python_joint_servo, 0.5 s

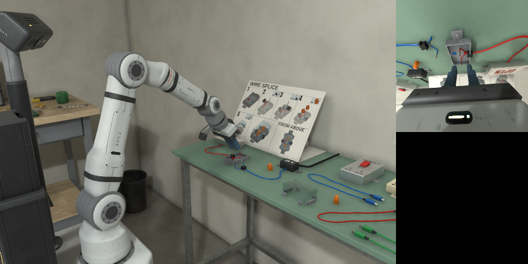R joints -7 13 109 -12 24 18, 643 55 66, 56 -2 -83, 2 100 -1, 24. Torso joints 288. Base. Camera -229 -873 534, 57 76 -31, 80 -60 -3
arm.servo_j([-0.128, 0.233, 1.909, -0.218, 0.413, 0.316])
arm.gripper.move(0.024)
torso.move(0.288)
base.move(0.000, 0.000, 0.000)

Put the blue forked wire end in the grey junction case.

arm.servo_j([0.032, 0.174, 1.991, -0.082, 0.409, 0.129])
arm.gripper.move(0.027)
base.move(0.000, 0.000, 0.001)
